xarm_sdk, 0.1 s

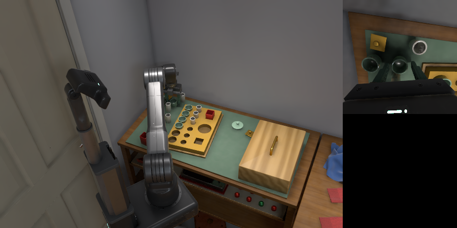R 450 609 52, 0 0 -100, 71 -71 0, 61. Base. Camera -276 -917 1445, 31 68 -66, 87 -49 -9
arm.set_servo_cartesian([450.2, 608.6, 51.9, -180.0, 0.0, 44.9])
arm.set_gripper_position(471)
base.move(0.0, 0.0, 0.0)

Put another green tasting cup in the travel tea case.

arm.set_servo_cartesian([450.4, 608.6, 51.9, -180.0, -0.1, 44.9])
arm.set_gripper_position(285)
base.move(0.0, -0.2, 0.0)
